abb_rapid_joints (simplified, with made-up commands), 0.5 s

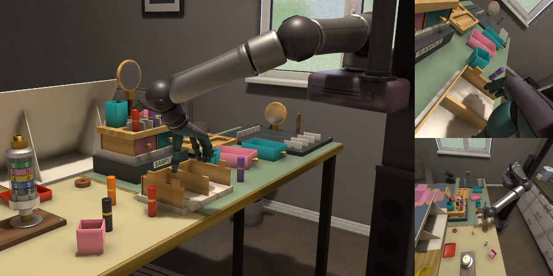R joints -94 92 -63 57 42 88 125, 317 443 83, -1 -4 -100, 22 -98 3, 96, tips 15 -12 123, 21 106 124, 4 106 126, -12 105 122, -28 101 104. Torso joints 842. Base. Camera -621 1188 452, 73 -64 -24, -65 -76 1
MoveAbsJ [-94.3,91.7,-62.7,56.9,42.4,88.0,125.0], v10, fine, tool0;
g_MoveTo 96.0;
Set_thumb [14.8,-11.9,123.0];
Set_index [21.3,105.6,124.3];
Set_middle [4.1,106.2,125.6];
Set_ring [-12.4,104.5,122.0];
Set_little [-28.1,100.9,104.2];
Set_torso [842.3];
Set_base [0.0,0.0,0.0];

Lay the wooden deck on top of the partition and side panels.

MoveAbsJ [-95.8,87.6,-65.8,68.2,40.1,80.4,111.1], v150, fine, tool0;
Set_thumb [14.8,-10.7,123.1];
Set_index [21.3,104.2,124.4];
Set_middle [4.2,104.9,124.8];
Set_ring [-12.8,104.8,121.6];
Set_little [-27.6,103.1,102.7];
Set_torso [843.6];
Set_base [0.1,0.2,0.0];
